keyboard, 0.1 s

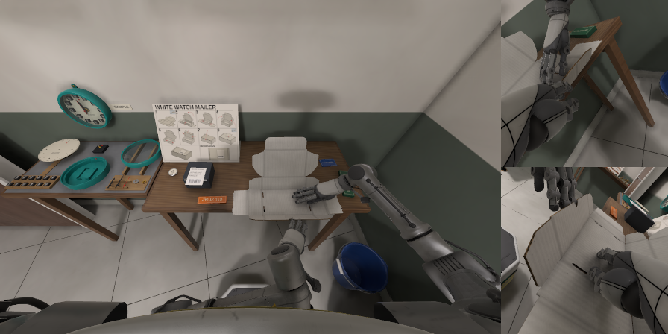R 312 694 385, -4 100 1, -100 -4 3, 41, tips 30 103 102, 29 155 104, 0 166 109, -19 156 105. L 152 666 176, 0 100 0, -49 0 -87, 38, tips 31 -105 101, 29 -155 105, 5 -163 113, -18 -151 111. Base. Head 0 49. Camera 1478, 0 75 66, 100 0 0

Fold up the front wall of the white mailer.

R> x1 thumb 0 0 -1 L> r1 w11 z2 middle 0 -2 -3 ring 0 0 1
